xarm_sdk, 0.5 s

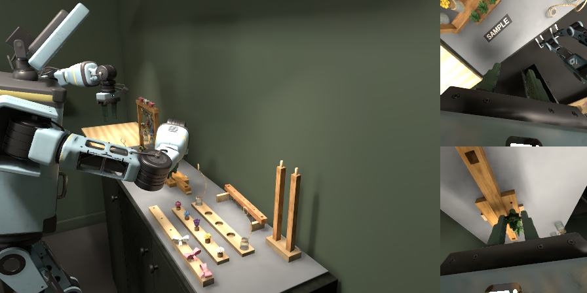R 491 -24 78, -1 35 -94, -100 0 1, 29. L 348 362 235, -1 -1 -100, -76 -65 2, 51. Base. Camera 45 -1235 602, 46 83 -31, 87 -49 1
right.set_servo_cartesian([490.7, -23.8, 77.8, 179.6, 20.8, -89.9])
right.set_gripper_position(226)
left.set_servo_cartesian([348.0, 361.9, 234.7, 178.9, -0.1, -49.7])
left.set_gripper_position(390)
base.move(0.0, 0.0, 0.0)

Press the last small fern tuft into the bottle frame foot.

right.set_servo_cartesian([491.0, -23.8, 64.2, 179.5, 20.3, -90.4])
right.set_gripper_position(8)
left.set_servo_cartesian([348.0, 361.8, 234.6, 179.0, -0.2, -49.7])
